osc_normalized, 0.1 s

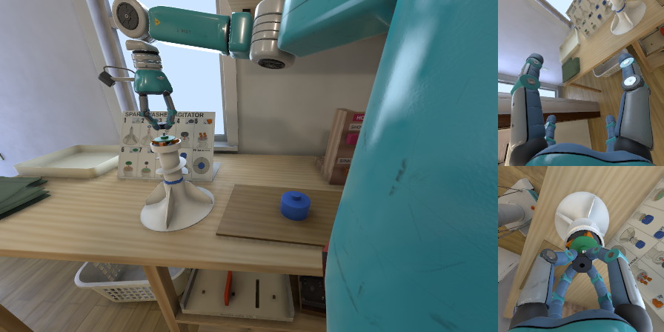R 569 -322 276, 1 0 -100, 27 -96 0, 22, tips 0 -16 122, 18 0 123, 0 19 123, -17 0 122. L 383 255 457, 70 -53 -48, -66 -74 -15, 126, tips 0 73 123, 73 0 123, 0 -73 123, -73 0 123. Base. Head -57 26. Camera 127 -76 369, 50 -75 -43, -83 -55 0

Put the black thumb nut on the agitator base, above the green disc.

[0.000, 0.000, 0.000, 0.000, 0.000, 0.000, 0.89, 0.000, 0.000, 0.000, 0.000, 0.000, 0.000, 0.000, 0.000, 0.000, 0.000, 0.000, 0.000, 0.000, 0.000, 0.000, 0.000, 0.000, 0.000, -1.00, 0.000, 0.000, 0.000, 0.000, 0.000, 0.000, 0.000, 0.000, 0.000, 0.000, 0.000, 0.000, 0.000, 0.000, 0.000, 0.000, 0.000]
